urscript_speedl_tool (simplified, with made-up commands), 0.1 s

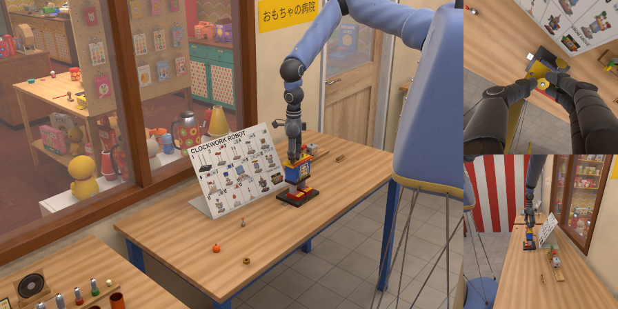R 211 800 1664, 0 100 0, 25 0 97, 13, tips 0 -17 176, 15 17 178, -15 20 178. Base. Camera 1000, -2 42 91, 100 5 0

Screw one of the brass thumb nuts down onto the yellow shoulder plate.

speedl(in_tool([0.000, 0.006, 0.003, 0.01, 0.00, 1.81]), a=5)
rq_move(255)
set_thumb([0.000, 0.000, 0.000])
set_index([0.000, 0.000, 0.000])
set_middle([0.000, 0.000, 0.000])
set_base([0.000, 0.000, 0.00])
